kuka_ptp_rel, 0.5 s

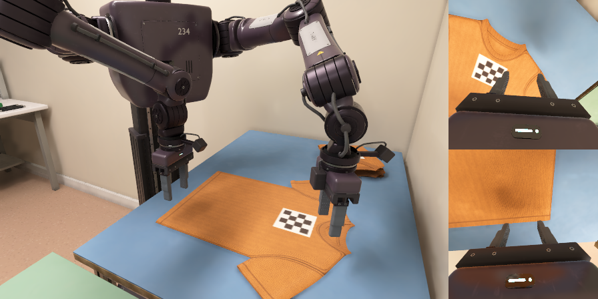R joints 100 22 -121 131 -63 -10 165, 280 -78 64, 0 0 -100, 50 -87 0, 60. L joints 100 9 -127 60 -63 25 19, 608 120 89, 0 0 -100, 83 -56 0, 60. Torso joints 736. Base. Camera 887 -313 431, -78 50 -37, 54 84 0

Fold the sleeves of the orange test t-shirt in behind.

R: PTP_REL {A1 -2.02, A2 -1.37, A3 -1.16, A4 -1.36, A5 0.87, A6 -1.97, A7 -0.17}
R: GRIP(56.0)
L: PTP_REL {A1 -4.64, A2 -2.54, A3 -1.42, A4 -5.54, A5 2.54, A6 0.06, A7 -23.25}
L: GRIP(56.0)
SET_torso({t1 -1.3})
